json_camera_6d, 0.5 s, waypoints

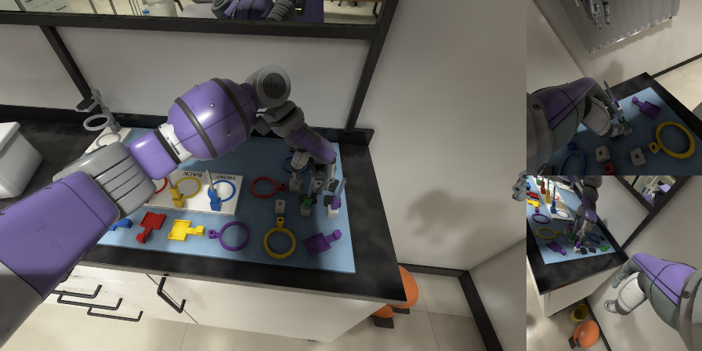R 403 43 353, 0 66 75, -45 -67 59, 17, tips 15 24 124, 15 69 125, 7 43 74, -10 40 66. L 101 26 516, -3 83 56, -99 -9 8, 13, tips 15 -27 124, 15 -67 125, 6 -43 74, -10 -41 66. Base. Head 6 49. Camera 497, 0 -66 -75
{"right": {"position": [0.403, 0.043, 0.353], "rotation": [-0.892, 0.338, -0.299, -0.451, -0.674, 0.585], "gripper": 0.017, "thumb": [0.015, 0.024, 0.124], "index": [0.015, 0.069, 0.125], "middle": [0.007, 0.043, 0.074], "ring": [-0.010, 0.040, 0.066]}, "left": {"position": [0.101, 0.026, 0.516], "rotation": [-0.117, 0.551, -0.826, -0.993, -0.091, 0.080], "gripper": 0.013, "thumb": [0.015, -0.027, 0.124], "index": [0.015, -0.067, 0.125], "middle": [0.006, -0.043, 0.074], "ring": [-0.010, -0.041, 0.066]}, "base": [0.000, 0.000, 0.000], "head": [0.104, 0.853]}

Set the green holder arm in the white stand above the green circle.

{"right": {"position": [0.403, 0.043, 0.353], "rotation": [-0.892, 0.338, -0.299, -0.451, -0.674, 0.585], "gripper": 0.017, "thumb": [0.015, 0.024, 0.124], "index": [0.015, 0.069, 0.125], "middle": [0.007, 0.044, 0.074], "ring": [-0.010, 0.040, 0.066]}, "left": {"position": [0.099, 0.050, 0.535], "rotation": [-0.114, 0.551, -0.827, -0.993, -0.096, 0.073], "gripper": 0.004, "thumb": [0.016, -0.032, 0.124], "index": [0.016, -0.059, 0.125], "middle": [0.006, -0.043, 0.074], "ring": [-0.010, -0.041, 0.066]}, "base": [0.000, 0.000, 0.000], "head": [0.102, 0.850]}
